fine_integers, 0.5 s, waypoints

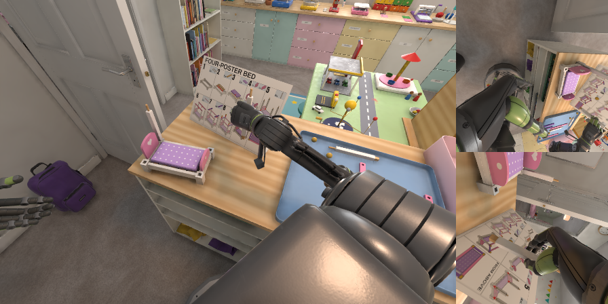R 462 -418 204, 53 -74 -42, 82 57 3, 14, tips 15 32 124, 24 61 126, 6 62 125, -10 42 57, -22 42 52. L 504 173 247, -24 -95 -18, -18 -14 97, 96, tips 15 12 123, 21 -106 124, 4 -106 125, -13 -107 122, -28 -104 102. Base. Head -37 49. Camera 84 -47 619, 52 -39 -76, -61 -80 0
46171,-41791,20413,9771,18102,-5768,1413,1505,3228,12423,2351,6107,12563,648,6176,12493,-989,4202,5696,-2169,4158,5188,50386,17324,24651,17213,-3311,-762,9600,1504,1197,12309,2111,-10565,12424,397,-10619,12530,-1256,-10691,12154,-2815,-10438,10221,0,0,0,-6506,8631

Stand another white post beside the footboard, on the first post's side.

51027,-30904,19302,7970,16395,-6570,4,1601,4093,12198,2302,5634,12450,631,5975,12425,-999,4187,5710,-2125,4115,5216,50389,17408,24651,17196,-3313,-758,9600,1501,1196,12309,2112,-10564,12424,397,-10617,12530,-1257,-10692,12154,-2815,-10437,10222,-6,1,3,-6503,8631
